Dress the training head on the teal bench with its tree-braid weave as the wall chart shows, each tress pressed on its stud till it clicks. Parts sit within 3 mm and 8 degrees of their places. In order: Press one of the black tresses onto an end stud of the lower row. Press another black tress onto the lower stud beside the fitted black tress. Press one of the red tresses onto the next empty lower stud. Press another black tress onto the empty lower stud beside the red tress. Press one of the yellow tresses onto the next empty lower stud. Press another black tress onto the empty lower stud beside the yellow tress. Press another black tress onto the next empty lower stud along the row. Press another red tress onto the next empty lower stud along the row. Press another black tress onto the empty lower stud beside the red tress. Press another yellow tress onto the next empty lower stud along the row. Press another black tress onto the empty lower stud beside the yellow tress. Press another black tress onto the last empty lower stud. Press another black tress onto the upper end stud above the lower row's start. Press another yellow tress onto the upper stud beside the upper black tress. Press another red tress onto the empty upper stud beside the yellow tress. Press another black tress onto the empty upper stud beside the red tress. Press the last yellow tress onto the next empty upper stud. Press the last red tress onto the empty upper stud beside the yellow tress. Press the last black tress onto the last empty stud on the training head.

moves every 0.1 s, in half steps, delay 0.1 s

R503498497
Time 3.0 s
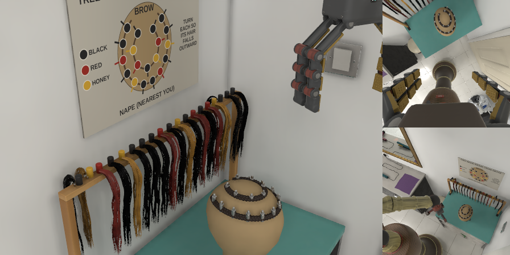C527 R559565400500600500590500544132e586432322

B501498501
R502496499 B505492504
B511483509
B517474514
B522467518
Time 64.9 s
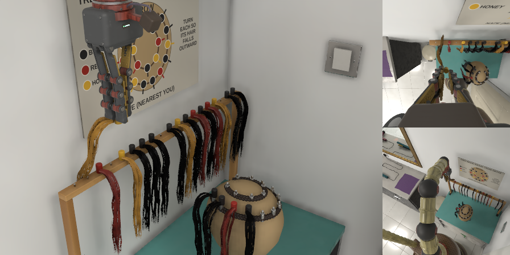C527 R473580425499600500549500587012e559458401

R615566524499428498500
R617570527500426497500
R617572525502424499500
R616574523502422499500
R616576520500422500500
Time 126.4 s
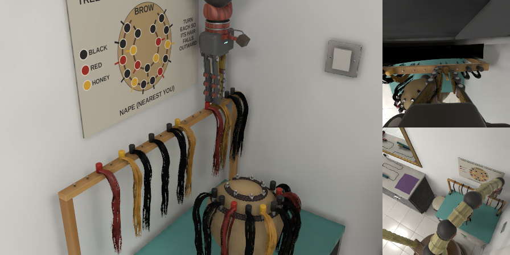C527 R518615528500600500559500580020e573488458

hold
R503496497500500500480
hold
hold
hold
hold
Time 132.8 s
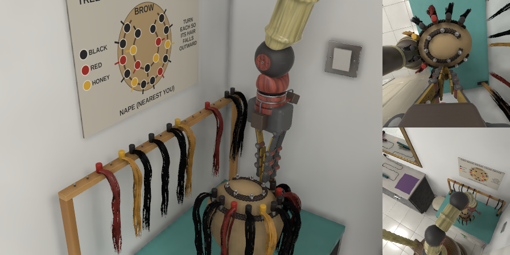C527 R545640469500600500431500572012e576476438

hold
hold
R503496500
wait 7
R503496500500500500510
R503496500500500500505
hold
hold
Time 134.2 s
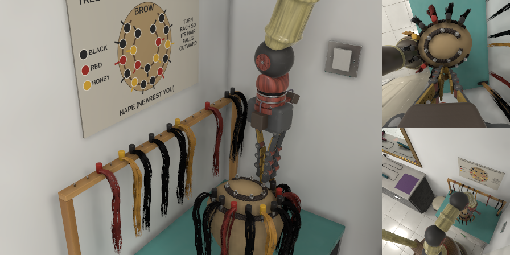C527 R545640469500600500431500572012e576476439

hold
R504490499
R503478500
R500462500500502500500
R498448501500506500503
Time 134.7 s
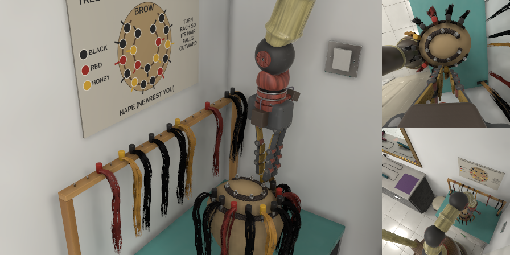C527 R544637469500600500431500572017e576474438

R480438507500522500500
R456434517500540500500
R427440526500560500500
R406448535500574500500
R393454538500586500500
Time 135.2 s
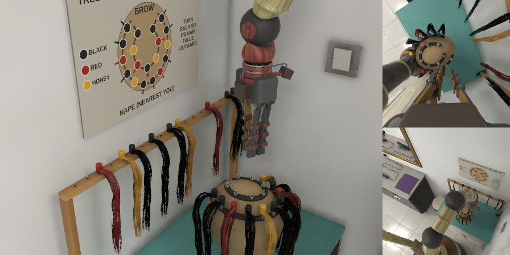C527 R534623473500600501458499591020e577467433

R387454538498592501500
R389454537498594501500
R391454537501590502500
R400464535501578502500
R409474532501562502500
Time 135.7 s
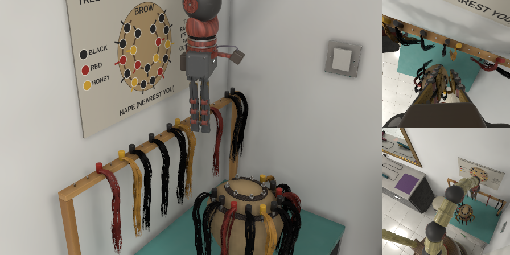C527 R505612482501600500534499594020e567471434

R427490526500544503500
R446500521500528503500
R470504511
R485502508501504502500
R497498503
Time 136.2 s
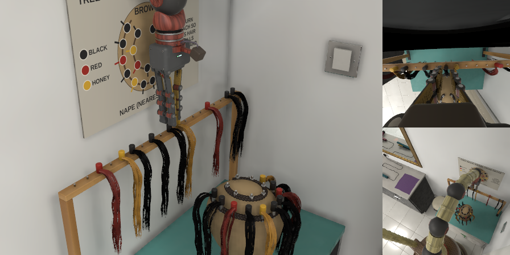C527 R489611487500600500559500581020e559480436

hold
hold
R503496500
hold
hold
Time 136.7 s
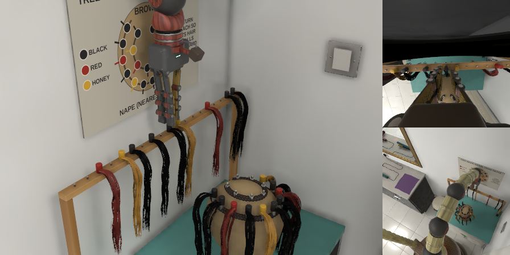C527 R489611487500600500559500580020e558481437

hold
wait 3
R506496500
hold
hold
hold
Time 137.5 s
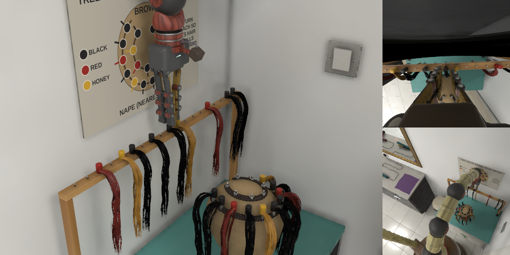C527 R489611488500600500559500580020e558481437

R503500500
R503504500
R504510499
R504510499
R504510499
R503508500
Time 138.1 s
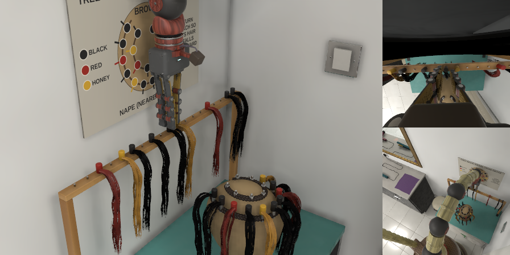C527 R489614488500600500559500580020e558482437

hold
R503500500
hold
R504498499500500500480
hold
hold
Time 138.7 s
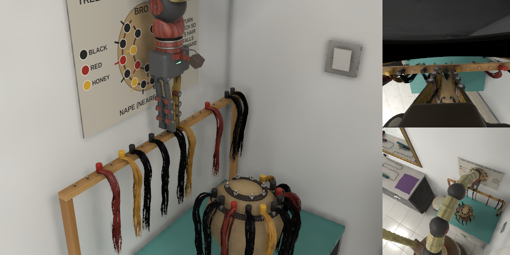C527 R489615488500600500559500580020e557483437

hold
hold
hold
hold
hold
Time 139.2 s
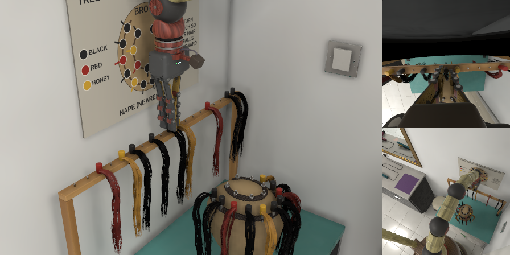C527 R489615488500600500559500580012e557483437

hold
hold
R503490500
R504482499
R509472498
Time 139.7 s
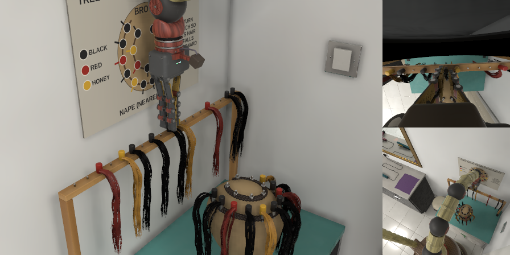C527 R489615488500600500559500580012e557483437

R516466491
R531470481500498500500
R547482469500492500500
R558502473500468500500
R562516483499442498500
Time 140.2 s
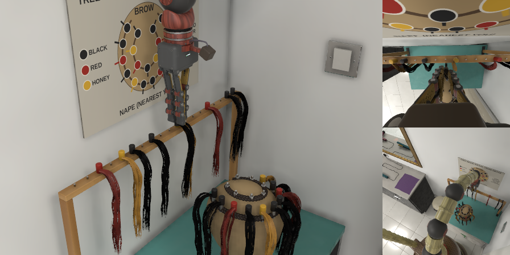C527 R495610483500600501556500583012e562476434

R561528494499420498500
R561532500499408498500
R562532501499404498500
R565528496500408500500
R569524490500412500500
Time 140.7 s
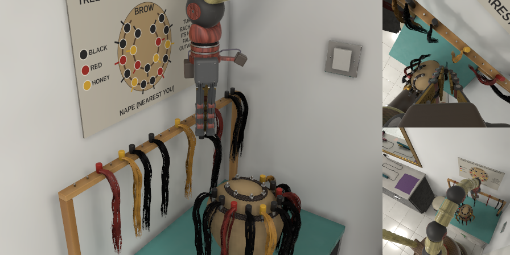C527 R510618482500600500486500599012e567473435

R573524486500412500500
R577518488500410500500
R581514490500410500500
R580518494500416500500
R573532492499424498500
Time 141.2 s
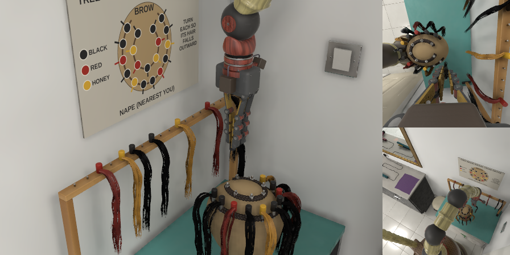C527 R529623480500600500420499561012e574470437

R549542483499442498500
R524544473500460500500
R506540471502478499500
R500532476500488500500
R499520487
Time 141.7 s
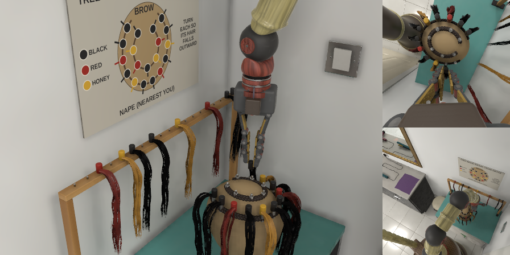C527 R537634475501600500403501526012e575474439

R502510493
R503504497
R504502499
R503500500
R503502500
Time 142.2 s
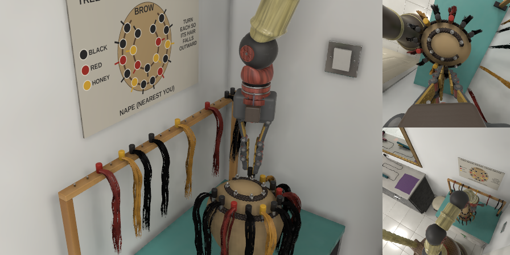C527 R537637474500600500403500525012e573476439

R503504500
R503506500
R503504500
hold
hold
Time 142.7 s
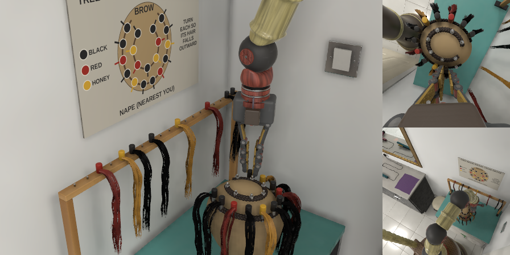C527 R537639474500600500403500525012e573478440

hold
hold
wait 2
R503500500
R503506500
R504512502
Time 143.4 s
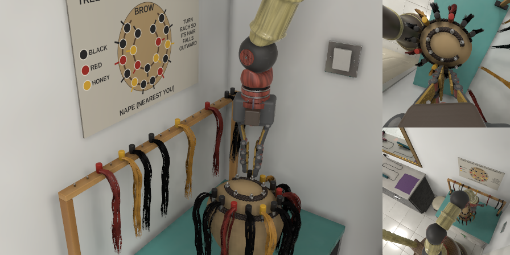C527 R537639474500600500403500525012e573478440

R504512502
R506514500
R504512499503500500500
R504504502
R504498502
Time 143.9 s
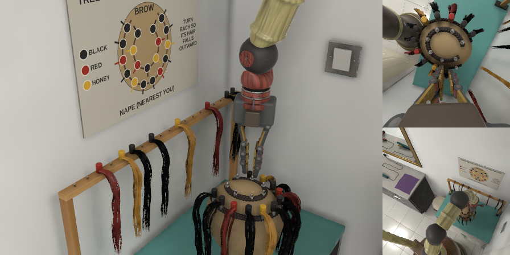C527 R537640474500600500403500525012e572479440

R504494502
R504490502
hold
hold
R504496499
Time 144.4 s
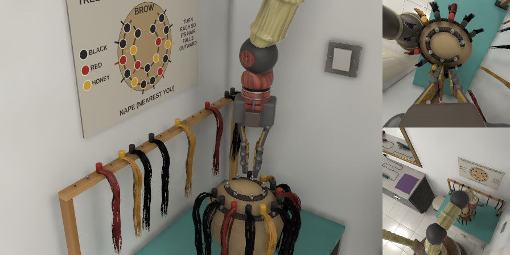C527 R537640474500600500403500525012e573478440

hold
hold
hold
R503496500500500500500
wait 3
R503496500500500500510
R503496500500500500505
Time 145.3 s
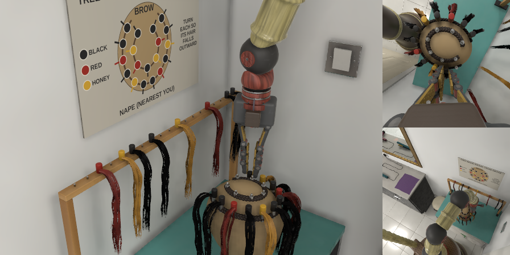C527 R537640474499600500403499525012e573478440

hold
hold
hold
R503488500
R504476502
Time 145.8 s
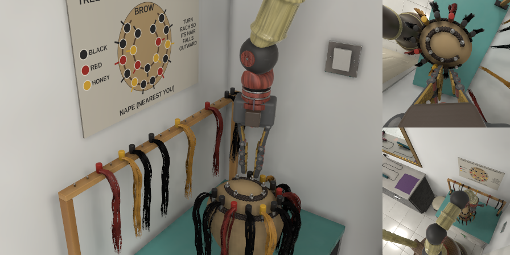C527 R537640474499600500403499525017e573478440

R504460502500502500500
R504450507499508498503
R503442524499522498500
R503440548500540500500
R501448577500558500500
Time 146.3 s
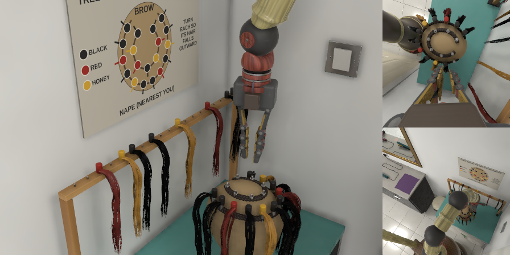C527 R537629477500600500406500534017e576472438

R501458598500572500500
R500466606500582500500
R500468606500588500500
R499468602500590500500
R499468602502592499500
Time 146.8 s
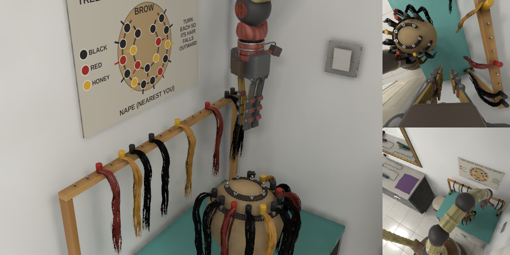C527 R536619502500600500448500586020e580472446

R498468600502592499500
R496468602503592500500
R496468605503588500500
R495472603503582500500
R495478597501570502500
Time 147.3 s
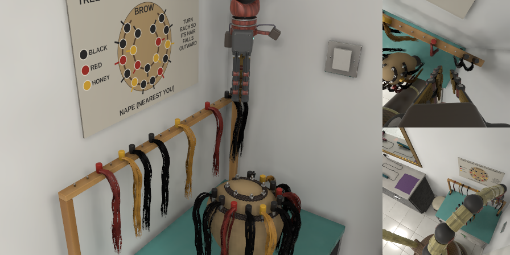C527 R534612528500600500525500597020e582479457

R496488583501556502500
R497498566503538500500
R498502547502524499500
R498502525
R499498511
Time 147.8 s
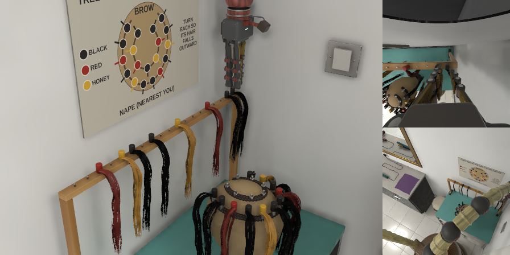C527 R533611547500600499559500581020e581491467

R501498502
hold
R500498497501500502500
R500498497
hold
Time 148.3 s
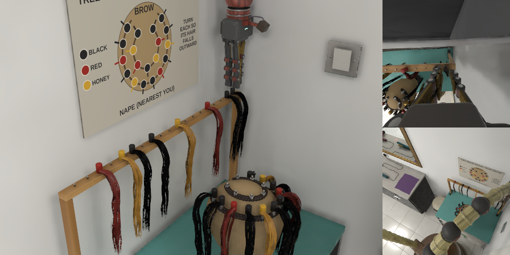C527 R533611548500600500559500580020e581492468

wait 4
R499496496
R498496494
hold
hold
hold
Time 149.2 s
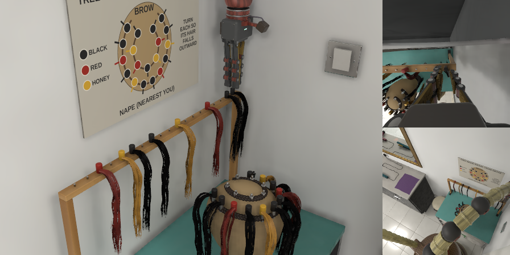C527 R532611548500600500559500581020e581492468

R502500496
R502504496
R502510496
R500510497
R500510497
R500508497
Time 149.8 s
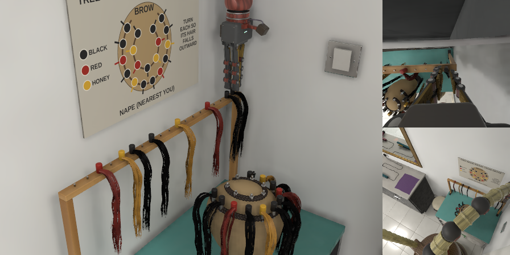C527 R533614547500600500559500581020e581494468

hold
R502500496
R502496496500500500480
hold
R500496497
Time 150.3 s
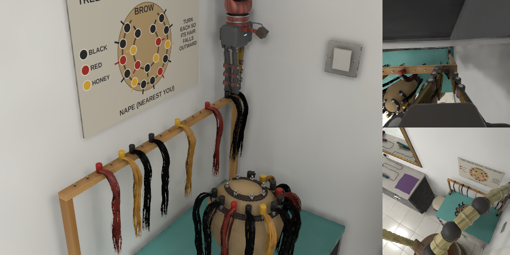C527 R533615547500600500559500581020e581494468

hold
hold
hold
hold
hold
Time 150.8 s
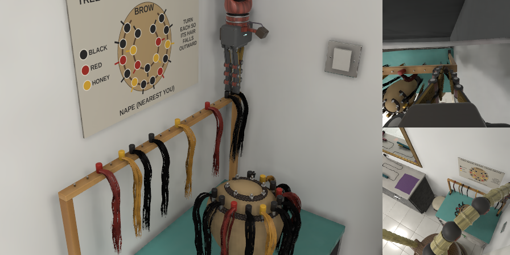C527 R532615547500600500559500580013e581495468

hold
hold
hold
hold
R500490497
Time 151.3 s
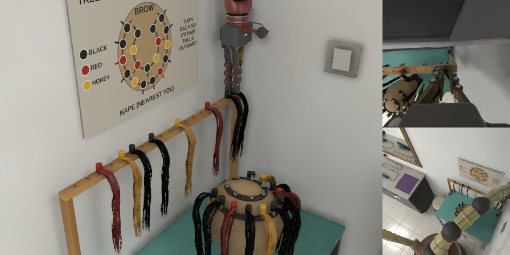C527 R532615547500600500559500580012e581495468

R502482496
R505472493
R511466488
R529472475
R541482462500496500500
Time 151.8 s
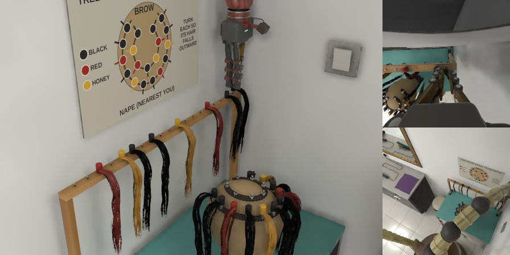C527 R533611547500600500559500581012e582491467

R533496444500478500500
R512506431500458500500
R487516418499436498500
R470522412499424498500
R465524406499416498500
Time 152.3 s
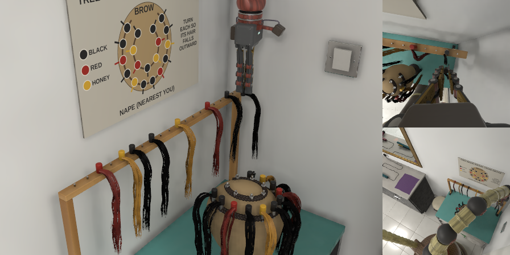C527 R538612533499600500536500593012e584481460

R469524404500412500500
R475522405500410500500
R482522407498410501500
R485522410498412501500
R487524413498412501500
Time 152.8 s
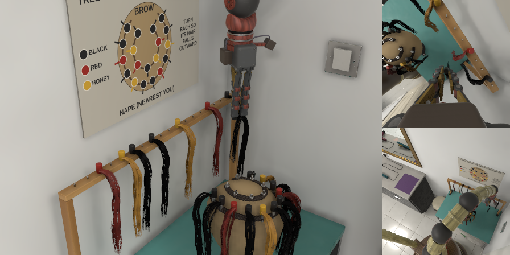C527 R531619509500600501461500592012e578476450

R487524416500408500500
R491526417498406501500
R494520423498410501500
R497516430498418501500
R500524436500432500500
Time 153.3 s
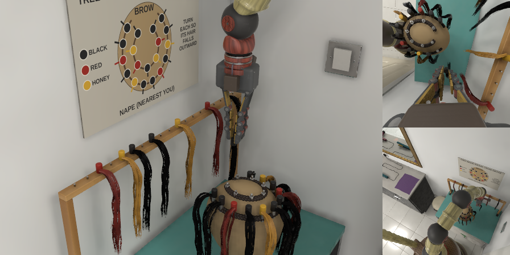C527 R528626488500600500407500537012e574474442

R505540442499450498500
R506544458498470501500
R506536473498484501500
R505522488
R505512493
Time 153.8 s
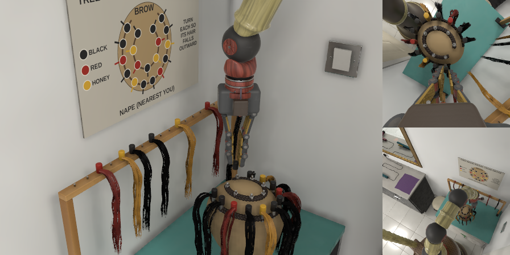C527 R528635476500600500400500498012e570477438

R503504497
hold
R504500499
hold
R503504500
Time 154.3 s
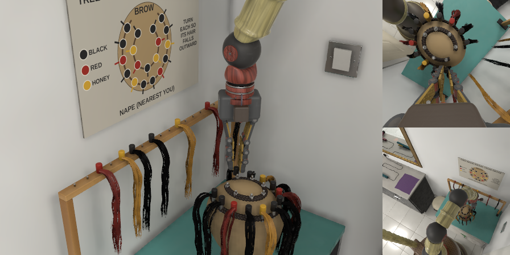C527 R528637475500600500400500497012e569479438

R503506500
hold
hold
hold
hold
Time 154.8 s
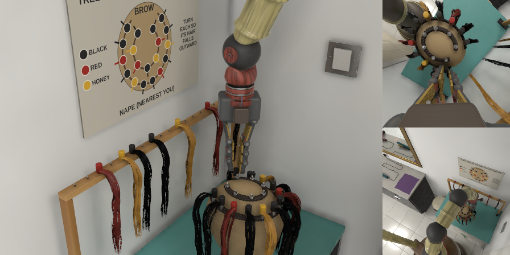C527 R528638475500600500400500497012e569480439

hold
hold
R506496500
R507490502
hold
hold
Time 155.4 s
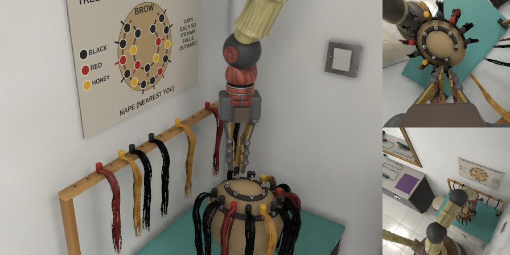C527 R528637475500600500400500497012e569479439

hold
R502498499
R502504499
R503508500
hold
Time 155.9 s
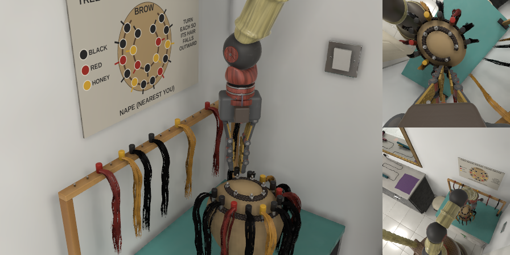C527 R528638475500600500400500497012e569479439

hold
hold
R504494499
R504488499
R504486499
